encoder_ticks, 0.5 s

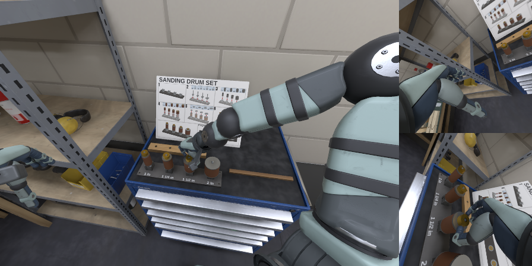R joints 153 27 29 129 25 3 -24, 454 -133 102, -1 0 -100, 92 39 -1, 19, tips 14 18 91, 14 62 92, 6 37 62, -8 34 55. L joints 168 45 60 126 73 -23 -12, 398 198 273, 1 -1 -100, -100 0 -1, 81, tips 13 10 103, 18 -89 104, 3 -89 105, -11 -90 102. Torso joints 770. Base. Camera 129 -33 549, 67 -29 -68, -39 -92 0
3793,2355,2378,3519,2330,2087,1771,19,14,18,91,14,62,92,6,37,62,-8,34,55,3964,2557,2729,3484,2880,1790,1906,81,13,10,103,18,-89,104,3,-89,105,-11,-90,102,770,0,0,2048

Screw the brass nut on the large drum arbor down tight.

3686,2433,2338,3300,2118,1634,1087,19,14,17,91,13,62,92,6,37,62,-8,34,55,3965,2556,2729,3481,2881,1788,1904,81,13,10,103,18,-89,104,3,-89,105,-11,-90,102,769,0,0,2048
